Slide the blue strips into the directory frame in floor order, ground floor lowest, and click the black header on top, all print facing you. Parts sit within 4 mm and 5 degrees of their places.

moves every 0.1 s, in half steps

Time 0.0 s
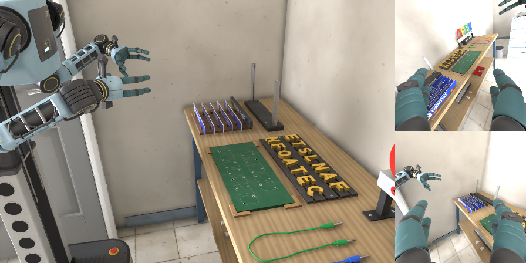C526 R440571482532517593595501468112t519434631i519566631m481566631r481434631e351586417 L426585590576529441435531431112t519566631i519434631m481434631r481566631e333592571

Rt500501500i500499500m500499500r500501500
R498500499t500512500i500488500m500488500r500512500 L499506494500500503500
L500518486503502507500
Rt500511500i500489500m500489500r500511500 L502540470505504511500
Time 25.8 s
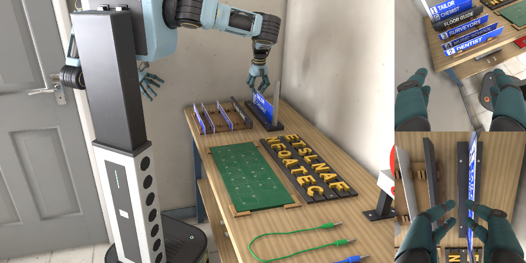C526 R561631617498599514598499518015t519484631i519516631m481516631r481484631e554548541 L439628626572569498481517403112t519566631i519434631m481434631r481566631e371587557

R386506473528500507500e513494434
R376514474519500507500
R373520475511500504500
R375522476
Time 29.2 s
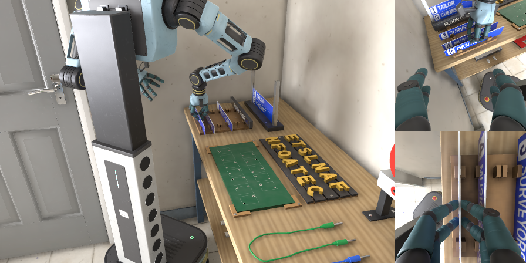C526 R491656605495597526598500517000t519493631i519506631m481507631r481493630e543569543 L439628627572569498481517403112t519566631i519434631m481434631r481566631e371587557

R498464499
R503432499
R509408501t500514493
R530396504
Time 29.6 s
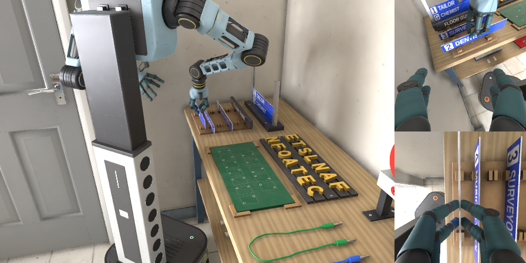C526 R491645605495596526598500517000t519493630i519506631m481506630r481493630e546565542 L439628627572569498481517403112t519566631i519434631m481434631r481566631e371587557

R555398509e541438477
R580410514
R594420517
R601428517
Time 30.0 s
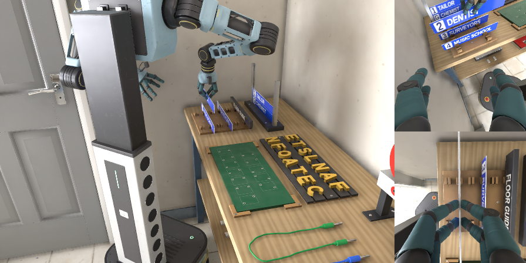C526 R504629607495596526598500517000t519493630i519506631m481506630r481493630e553554536 L439628627572569498481517403112t519566631i519434631m481434631r481566631e371587557

R603432518
R605432519
R605432519
R605432519
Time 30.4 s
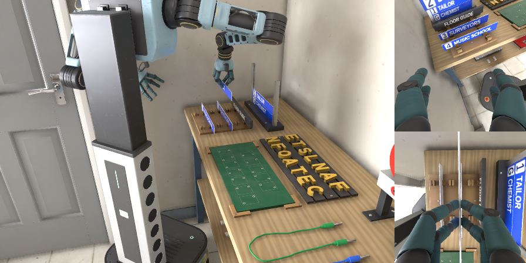C526 R523616611495596526598500518000t519493630i519506631m481506630r481493630e557545529 L439628627572569498481517403112t519566631i519434631m481434631r481566631e371587557

R603432518
R603432518
R603432518
R605438519498500499500
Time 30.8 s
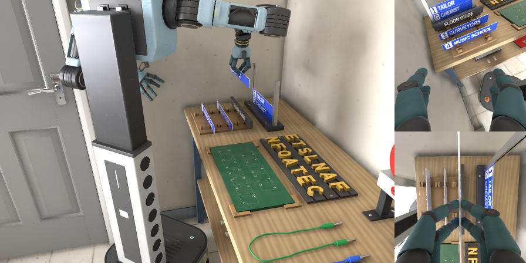C526 R543604614495596526598501518000t519493630i519506631m481506630r481493630e558539525 L439628627572569498481517403112t519566631i519434631m481434631r481566631e371587557

R607446518
R609466519e502486520
R607484518e501492526
R588498516501500498500e499500525
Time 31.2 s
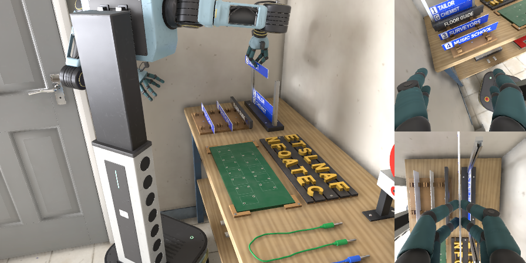C526 R563597618494597525598501518000t519493630i519506631m481506630r481493630e558537528 L439628627572569498481517403112t519566631i519434631m481434631r481566631e371587557

R561504510e499502518
R532504505
hold
hold
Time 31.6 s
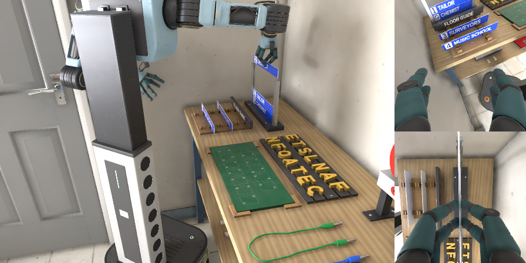C526 R571598619494597525598501518000t519493630i519506631m481506630r481493630e558537531 L439628627572569498481517403112t519566631i519434631m481434631r481566631e371587557

hold
hold
R496508500501502498500
R494516499503502499500
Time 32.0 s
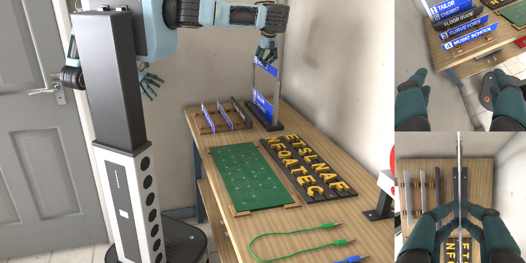C526 R571598619495597525598500518000t519493630i519506631m481506630r481493630e558537531 L439628627572569498481517403112t519566631i519434631m481434631r481566631e371587557

R494528499
R497538498
R497558498
R498578499
